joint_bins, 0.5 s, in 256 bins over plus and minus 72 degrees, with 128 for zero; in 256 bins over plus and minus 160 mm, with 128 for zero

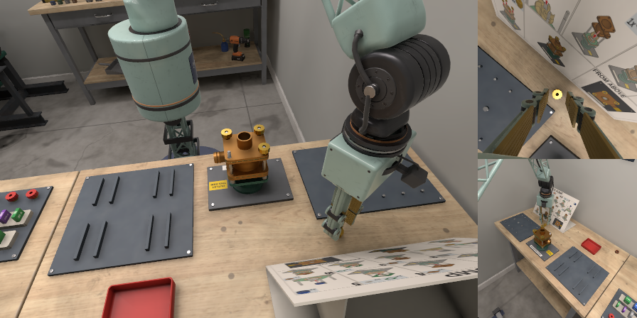R joints 62 58 82 0 40 -5, 456 -805 48, 0 0 -100, -84 -55 0, 44. Torso joints 243. Camera 234 -1087 563, 4 70 -71, 99 -12 -7

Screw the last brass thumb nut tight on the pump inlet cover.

128 130 128 128 126 128 64 128
